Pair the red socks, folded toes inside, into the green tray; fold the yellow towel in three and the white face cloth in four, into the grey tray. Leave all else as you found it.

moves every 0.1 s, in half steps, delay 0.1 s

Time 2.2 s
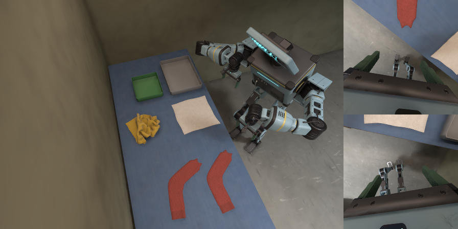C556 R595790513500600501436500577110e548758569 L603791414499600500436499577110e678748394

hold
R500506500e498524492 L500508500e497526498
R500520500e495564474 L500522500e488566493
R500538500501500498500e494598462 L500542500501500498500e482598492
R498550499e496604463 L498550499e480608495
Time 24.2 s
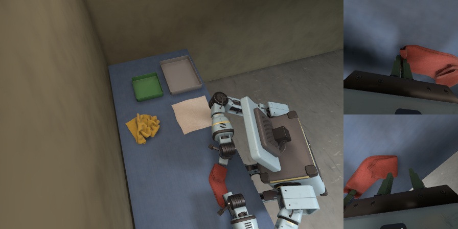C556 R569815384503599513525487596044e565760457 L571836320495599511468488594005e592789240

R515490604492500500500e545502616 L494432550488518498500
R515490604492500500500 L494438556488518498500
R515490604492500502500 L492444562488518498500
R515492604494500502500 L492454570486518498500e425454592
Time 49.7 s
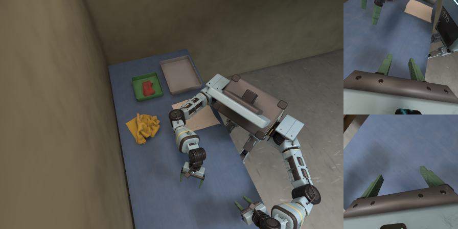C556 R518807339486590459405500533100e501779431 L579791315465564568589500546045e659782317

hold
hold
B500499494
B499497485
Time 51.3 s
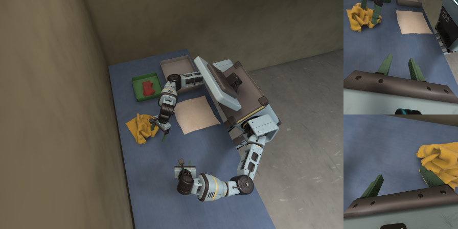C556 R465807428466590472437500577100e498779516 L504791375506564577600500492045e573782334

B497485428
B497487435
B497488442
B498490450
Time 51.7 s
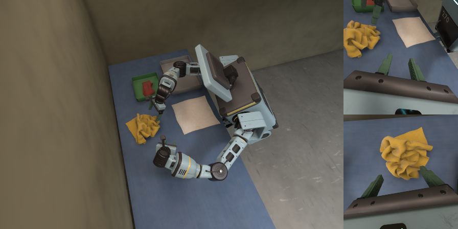C556 R459807465461590479453501588100e509779544 L487791406521564574596500473045e547782352

B499492459
B499494470
L500500498500500500500 B499496481
B499498492
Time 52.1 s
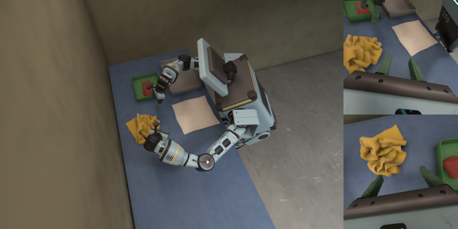C556 R458807482460590483462501592100e515779556 L481791421528564572593500464045e536782361

hold
hold
hold
hold
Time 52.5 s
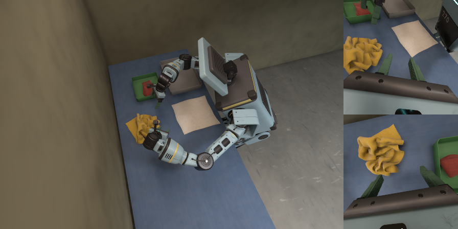C556 R459807483460590483462500593100e517779558 L481791422528564571593500463045e535782362

hold
hold
R514530492500490502460
R528560484498480504460
R528584480498476504460
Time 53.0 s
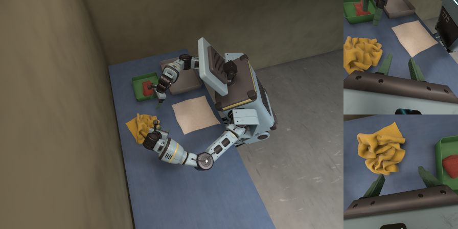C556 R462813482460589480456500590077e517783560 L481791422528564571593500463045e535782362

R520590480498478504461
R504588482498486502500
R490578484
R480560484500500500500
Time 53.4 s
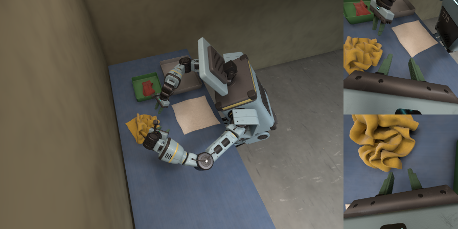C556 R464829478461588475446500584038e518791561 L481791422528564571593500463045e535782363

R476544484
R474532482
R474530482500500500487
R482518488
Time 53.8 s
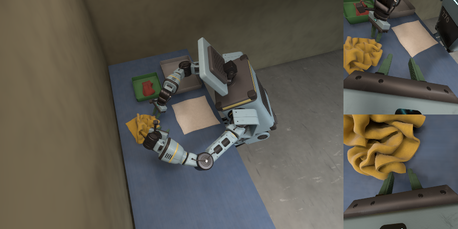C556 R458840474461588475446500584031e518796555 L481791422528564571593500463045e535782363

R492506496500500500482
R498498498
R498498498500500502493
R496500498500500502493
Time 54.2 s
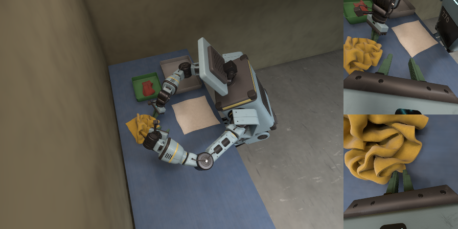C556 R456840473460588475446500584002e517797553 L481791422528564571593500463045e535782363

R496500498500500500495
R498498498
R500496500
hold
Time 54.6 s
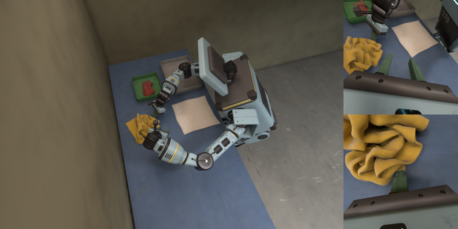C556 R456840473460588475446500584000e517796553 L481791422528564571593500463045e535782363

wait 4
R502500500
hold
hold
hold
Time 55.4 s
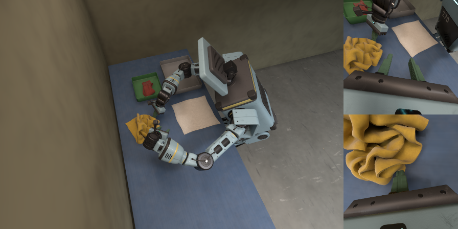C556 R456840473460588475446500584000e517796553 L481791422528564571593500463045e535782363

R518488512500500500540
R534474522500500500540
R538460525500500500540
R536454524500500500540
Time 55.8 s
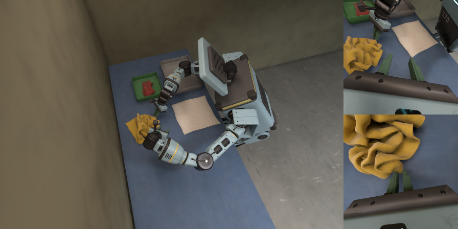C556 R462835477460588475446500584026e518794559 L481791422528564571593500463045e535782363

R530454520500500500530
R524458516
R514476508
hold
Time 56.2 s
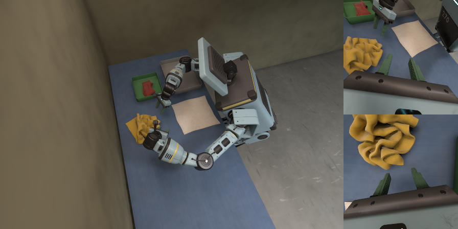C556 R467827480460588475446500584056e518791564 L481791422528564571593500463045e535782363

R500500500
hold
R500498500500502500492
R498500500500512496500
R496500498498522492500
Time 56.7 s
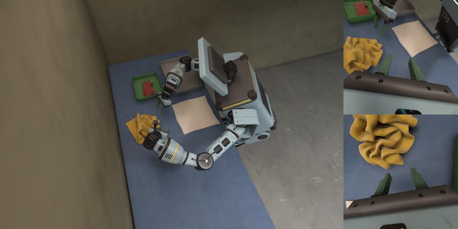C556 R467827480460589476450500586048e518791563 L481791422528564571593500463045e535782363

R494500498498530490500
R494500498500534490500
R494500498500536490500
R494500498498536490500
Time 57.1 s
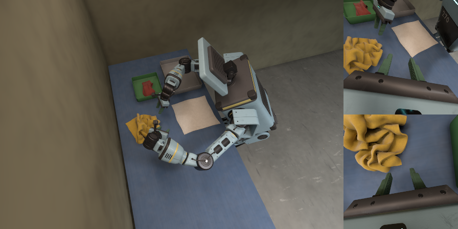C556 R466827480462591485472504596048e517789558 L481791422528564571593500463045e535782363

R494500498498536490500
R494502498500536490500e498502466
R494502498500536490500
R494502498500536490500
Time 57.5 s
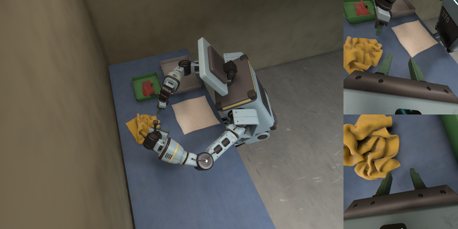C556 R464827479466594493496506600048e516789553 L481791422528564571593500463045e535782363

R494500500498536490500
R496502500498534490500
R496502500498534488500
R496504498500534490500
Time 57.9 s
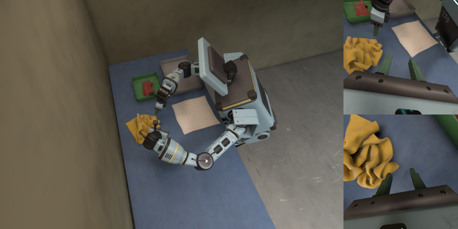C556 R463827479473596500526507596048e516788545 L481791422528564571593500463045e535782363

R496506498500534490500
R496510498500528492500
R494528500500518496500
R496548500
